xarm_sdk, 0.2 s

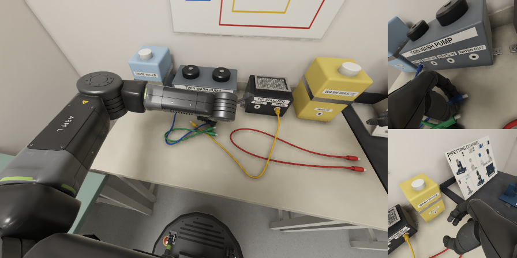R 438 -372 212, 49 42 -76, 52 -85 -13, 29, tips 15 25 124, 24 69 125, 6 69 125, -10 41 66, -22 39 60. L 524 34 14, 5 -6 -100, -82 -58 0, 8, tips 15 -35 124, 23 -58 125, 7 -57 124, -10 -40 59, -21 -39 54. Base. Head 12 46. Camera 133 14 483, 58 14 -80, 20 -98 -3
right.set_servo_cartesian([438.2, -371.7, 211.8, -170.3, -39.2, 25.2])
right.set_gripper_position(258)
right.move_thumb(14.9, 24.7, 124.4)
right.move_index(23.5, 69.1, 125.2)
right.move_middle(6.1, 68.6, 124.9)
right.move_ring(-10.1, 40.6, 66.1)
right.move_little(-21.6, 39.2, 59.7)
left.set_servo_cartesian([523.6, 34.2, 14.2, -179.8, -4.6, -54.8])
left.set_gripper_position(72)
left.move_thumb(14.9, -34.5, 124.1)
left.move_index(23.2, -58.2, 125.5)
left.move_middle(7.2, -57.0, 124.2)
left.move_ring(-9.5, -39.9, 59.2)
left.move_little(-21.0, -39.2, 54.1)
base.move(0.0, 0.0, 0.0)
head.move(11.5, 45.9)

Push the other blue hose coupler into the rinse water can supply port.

right.set_servo_cartesian([438.7, -371.7, 211.6, -170.3, -39.1, 25.2])
right.move_thumb(15.0, 24.5, 124.2)
right.move_index(23.8, 69.6, 125.2)
right.move_middle(5.8, 68.8, 125.4)
right.move_ring(-10.1, 40.7, 65.8)
right.move_little(-20.9, 39.3, 59.1)
left.set_servo_cartesian([523.8, 34.4, 14.4, -179.8, -4.5, -54.8])
left.set_gripper_position(2)
left.move_thumb(18.0, -61.9, 112.5)
left.move_index(21.4, -43.8, 120.1)
left.move_middle(5.9, -45.5, 118.4)
left.move_ring(-9.5, -40.9, 57.2)
left.move_little(-21.0, -40.2, 52.1)
base.move(0.1, 0.0, 0.0)
